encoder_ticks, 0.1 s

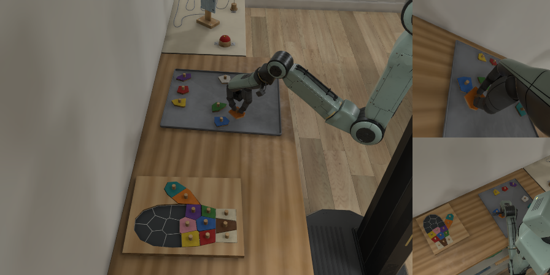R joints 24 -1 120 -4 -81 5, 520 -192 69, 2 -1 -100, 86 -50 3, 1, tips 20 41 149, 22 69 150, 8 52 86, -13 49 76. Torso joints 706. Base. Camera 586 976 1046, 3 -72 -70, -100 -5 1
2325,2040,3409,2006,1131,2108,1,20,41,149,22,69,150,8,52,86,-13,49,76,706,0,0,2048

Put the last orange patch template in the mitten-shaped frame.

2210,2044,3404,1906,1112,2249,0,20,43,148,22,66,149,8,52,86,-13,49,76,706,0,0,2048
